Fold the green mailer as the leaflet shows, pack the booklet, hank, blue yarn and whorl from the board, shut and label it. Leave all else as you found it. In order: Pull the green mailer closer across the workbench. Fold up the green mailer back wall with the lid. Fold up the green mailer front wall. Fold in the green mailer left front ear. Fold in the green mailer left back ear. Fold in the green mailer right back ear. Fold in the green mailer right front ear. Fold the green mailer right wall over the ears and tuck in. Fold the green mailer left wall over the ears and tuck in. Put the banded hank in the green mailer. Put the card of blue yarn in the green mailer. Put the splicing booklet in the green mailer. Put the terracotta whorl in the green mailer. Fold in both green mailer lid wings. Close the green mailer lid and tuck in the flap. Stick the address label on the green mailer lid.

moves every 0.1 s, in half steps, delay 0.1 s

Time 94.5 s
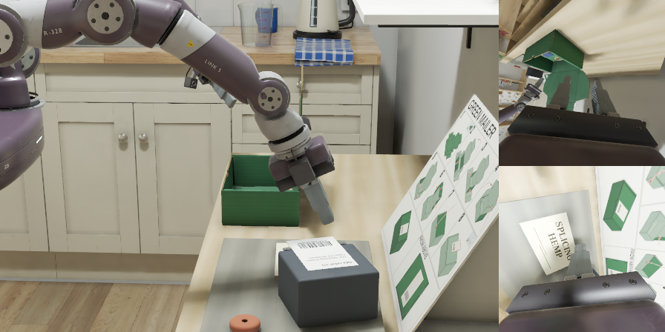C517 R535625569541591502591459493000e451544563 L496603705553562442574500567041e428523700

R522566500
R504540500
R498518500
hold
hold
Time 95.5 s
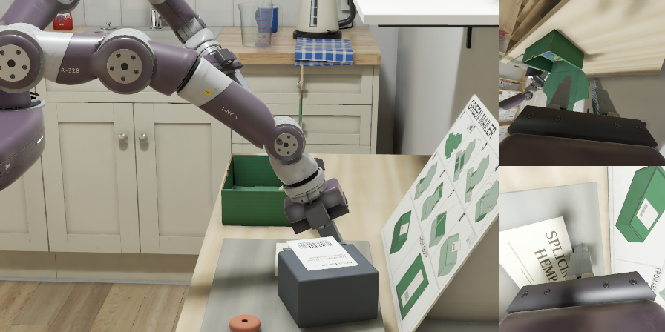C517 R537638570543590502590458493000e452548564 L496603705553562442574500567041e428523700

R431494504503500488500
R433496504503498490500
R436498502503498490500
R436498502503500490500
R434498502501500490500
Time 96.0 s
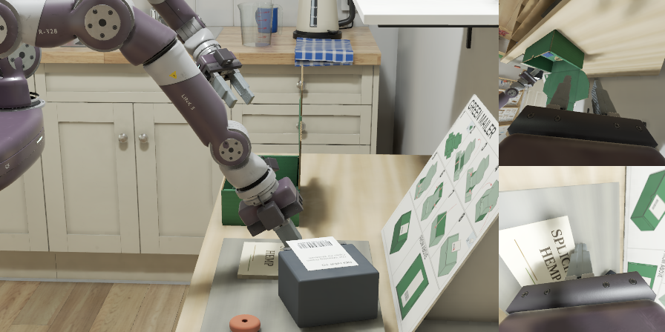C517 R519637570553585504585447493000e444534564 L496603705553561441574500567041e428523700

R433500504501500490500e484472505 Le502504500
R433502504503500492500
R434502502503500492500
R432502502503500490500
R440496502503500490500
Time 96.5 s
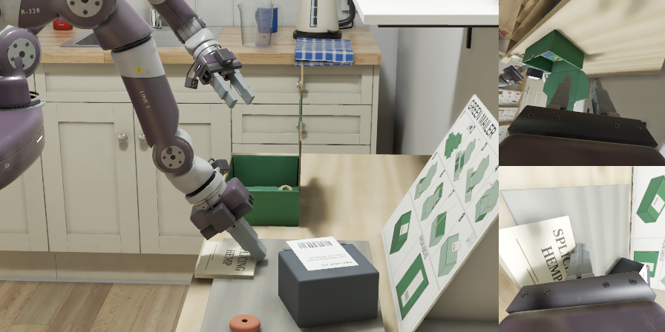C517 R503637571560579505580440492000e439528565 L496603705553561441574500567041e428523700

R468468501
R496440500500500498500
R482434500499500492500
R451444504495502484500
R429470506494504481500
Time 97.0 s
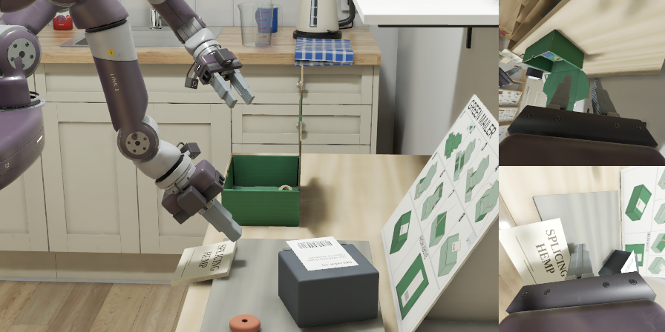C517 R492625572568573506573433492000e428517566 L496603705553562441574500567041e428523700

R419494505494504481500
R417506504494502479500
R417512504494502479540
R427528505494504479540
R444548503494504479529
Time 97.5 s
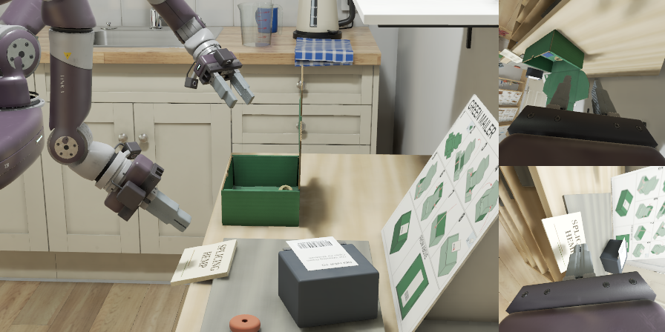C517 R471624573579561500561421494016e425521572 L496603705553562442574500567041e428523700

R478564500494504479500
R506568499494502481500
R508544499495502489500
R500514498498500496500
hold
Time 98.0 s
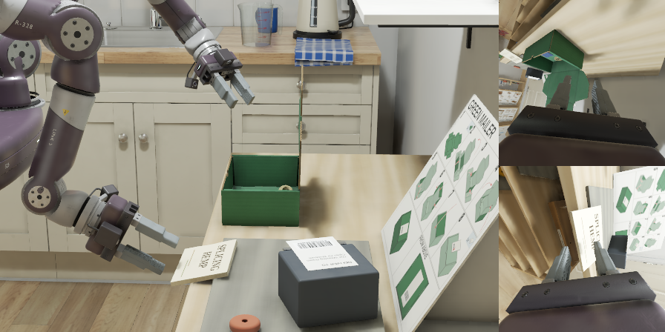C517 R467639573588547494547412497045e429545583 L496603705553562442574500567041e428523700

hold
hold
hold
R502500500
R502500500
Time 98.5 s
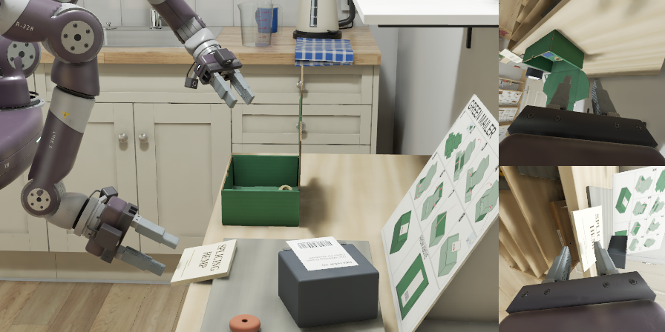C517 R466639573588547495547412498045e429545583 L496603705553562442574500567041e428523700

hold
hold
R519506494500506500500
R539510490500508500500
R545500490500506500500
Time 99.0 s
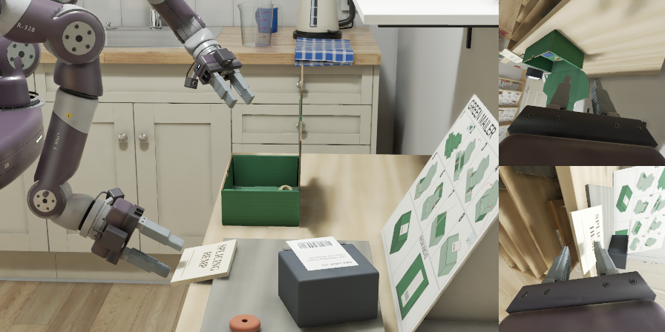C517 R470640573588547493547412497045e430546583 L496603705553562442574500567041e428523700

R539490492500504500460
R512498497500502500460
R488508501502500500470
R482514500
R486510499
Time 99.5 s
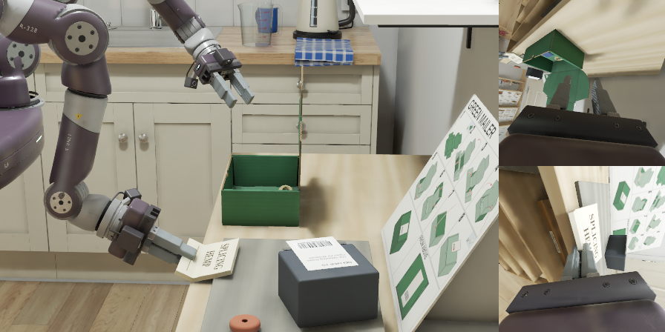C517 R476639572589545491544410495008e432546581 L496603705553561442574500567041e428523700

R482488498500498504500
R478468500500496504500
R476456500502494502500
R482450498500494498500
R490470497
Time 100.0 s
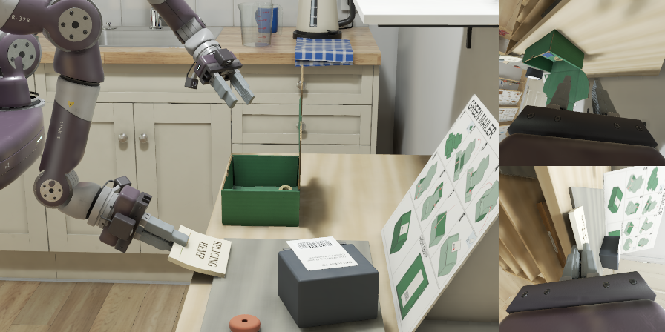C517 R472632572589544494544410497007e429540580 L496603705553561441574500567041e428523700

hold
R500496500
hold
R498492504
R500460522502500504500
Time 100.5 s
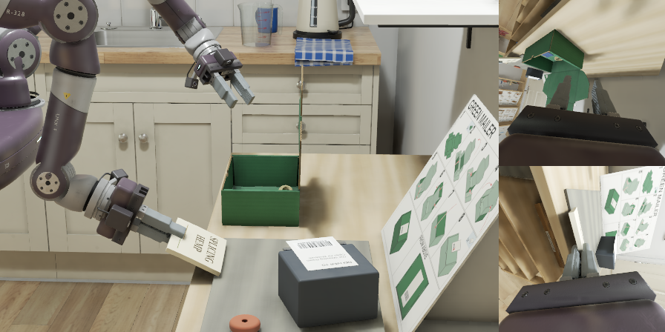C517 R472629572590544494544410498007e428537579 L496603705553562442574500567041e428523700

R504428545501500508500
R505416557501500512500
R506416563501500512500
R511430573501500510500
R518450584501500510500
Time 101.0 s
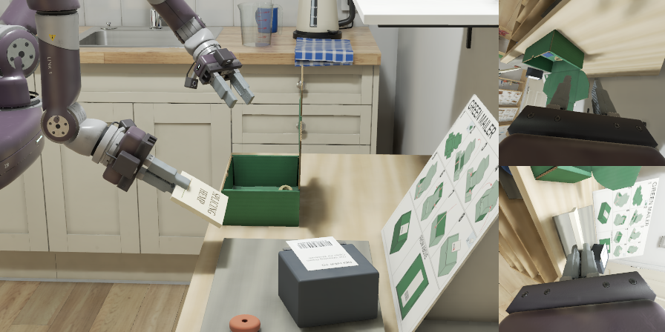C517 R474609589585553494552415497007e413512584 L496603705553561441574500567041e428523700

R521468594501500510500
R525478601501498510500
R525484601501498510500
R525484599501498510500
R525484599501498508500
